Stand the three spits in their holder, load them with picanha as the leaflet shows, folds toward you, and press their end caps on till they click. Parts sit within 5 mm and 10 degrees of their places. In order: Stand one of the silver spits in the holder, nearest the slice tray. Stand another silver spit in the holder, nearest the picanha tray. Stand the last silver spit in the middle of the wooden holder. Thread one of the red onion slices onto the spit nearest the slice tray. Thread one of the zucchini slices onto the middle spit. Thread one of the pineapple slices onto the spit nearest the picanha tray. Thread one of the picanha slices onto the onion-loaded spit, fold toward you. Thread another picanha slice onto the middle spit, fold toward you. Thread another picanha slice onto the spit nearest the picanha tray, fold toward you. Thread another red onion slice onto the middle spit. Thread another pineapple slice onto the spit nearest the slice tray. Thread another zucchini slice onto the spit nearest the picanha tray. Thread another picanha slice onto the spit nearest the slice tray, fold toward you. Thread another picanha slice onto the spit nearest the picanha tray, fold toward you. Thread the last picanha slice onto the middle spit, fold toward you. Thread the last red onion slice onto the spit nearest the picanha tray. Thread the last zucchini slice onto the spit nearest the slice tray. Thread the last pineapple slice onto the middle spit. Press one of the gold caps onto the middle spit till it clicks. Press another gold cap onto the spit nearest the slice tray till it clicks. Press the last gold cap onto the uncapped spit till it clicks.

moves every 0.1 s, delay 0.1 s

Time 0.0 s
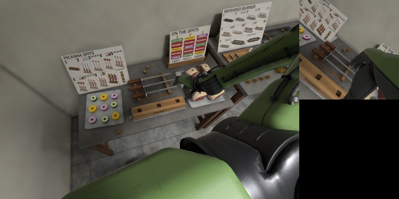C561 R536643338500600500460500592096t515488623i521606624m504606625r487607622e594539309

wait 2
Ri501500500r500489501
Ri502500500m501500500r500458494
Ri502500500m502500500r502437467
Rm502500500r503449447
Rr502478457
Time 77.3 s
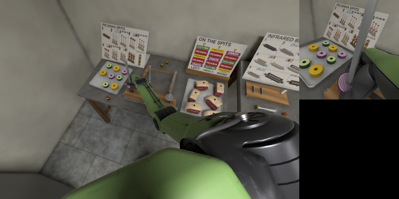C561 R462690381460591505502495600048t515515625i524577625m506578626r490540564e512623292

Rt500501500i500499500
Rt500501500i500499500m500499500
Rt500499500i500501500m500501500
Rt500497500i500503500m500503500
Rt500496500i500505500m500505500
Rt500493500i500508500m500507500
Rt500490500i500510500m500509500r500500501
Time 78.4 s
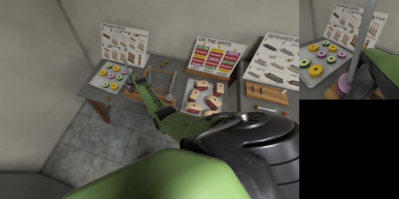C561 R462690381460591505502495600072t515503625i524590626m506590626r490540565e512623292

hold
R503496499
R508490498500502500500
R513484497500503501500
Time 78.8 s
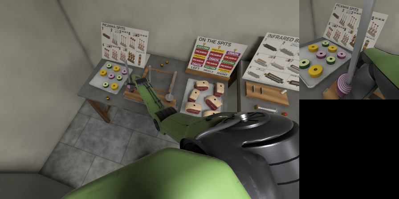C561 R463688381460591505503495600072t515503625i524590626m506590626r490540566e513623291

R517480497500503500500
R515482497500502500500
R507491498500501500500
hold
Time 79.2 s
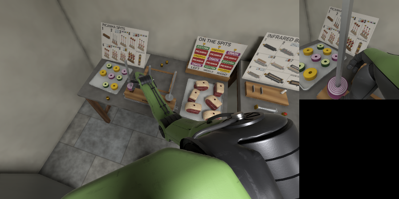C561 R469681380460591507507495600072t515503625i524590626m506590626r490540566e518627286

hold
hold
R500499500
hold
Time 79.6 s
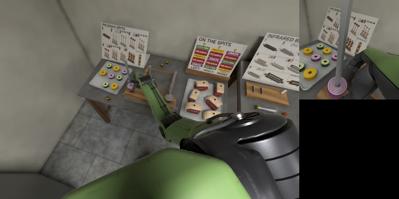C561 R469681380460591507507495600072t515503625i524590626m506590626r490540566e518627286

R500495500e500495500
R500488500e500487500
R500480500e500481500
R500476500e500479499
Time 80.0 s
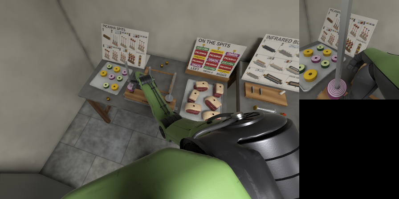C561 R469681380460591507507495600072t515503625i524590626m506590626r490540566e518628286

R500474500e500480499
R500478500e500480499
R500484500e500480500
R500490500e500482501
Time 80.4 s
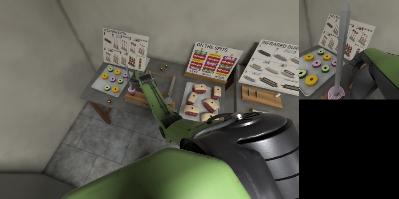C561 R469679380460591507507495600072t515503625i524590626m506590626r490540566e518629286

hold
hold
hold
hold
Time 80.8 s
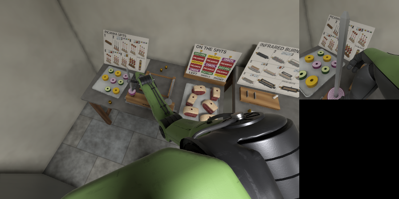C561 R469681380460591507507495600072t515503625i524590626m506590626r490540566e518627286

hold
R499487502501500500500t500502500i500496500m500495500
R498472504502499500500
R498459504504498499500i500496500
R499451502504498499500t500502500
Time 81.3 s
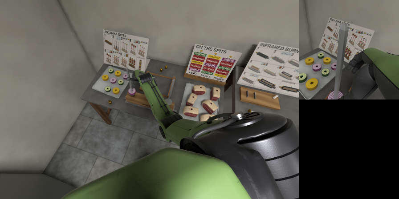C561 R469675381460591508506494600067t515504625i524587626m506586626r490540566e518627286

R500446499504498499500
R504447498506499500500t500502500
R518456504511502502500t500502500
R534466511516506505500t500499500
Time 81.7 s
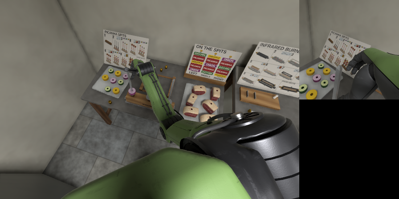C561 R470653381460591514504486599064t515506625i524585626m506585626r490540566e519628285

R547475515520508507500t500502500i499498500m500497500r500500499
R555481516521507508500t500501500i499500500m500500499r500500501
R559486511522504507500i500499500m500499500r500501500
R562488504521500505500t500506500i500497500m500497500r500500498
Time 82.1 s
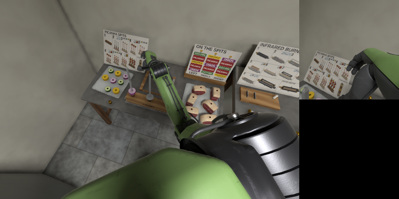C561 R488640388455579542516461591062t515507625i523584626m506584625r490540566e537631281

R563490496519495502500t500499500i501500500m501500500r500499500
R563490490517491499500t500504500i500498500m500499500r500500499
R562490486513487496500t500498500i500502500m500503500r500500501
R559491485509484493500t500499499m500502500
